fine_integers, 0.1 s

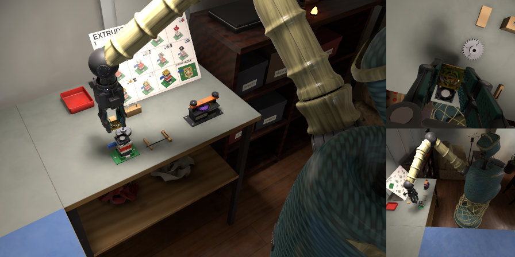R 751 -314 117, 1 0 -100, -66 -75 -1, 39. Base. Camera 293 447 895, 17 -71 -68, -97 -26 2
75059,-31418,11652,-29361,11065,-220,3936,0,0,0

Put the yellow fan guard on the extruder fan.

71424,-28653,12967,-29426,10958,-97,3353,26,3,1
